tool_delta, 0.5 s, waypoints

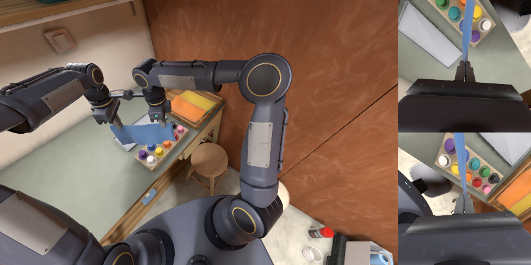R -147 460 393, 0 100 1, -6 -1 100, 2. L -325 459 382, 0 100 0, 7 0 -100, 2. Base. Camera 675, 0 80 60, 100 0 0

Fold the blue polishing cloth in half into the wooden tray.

R499500500500500500498 L501500500500500500498 B520495360
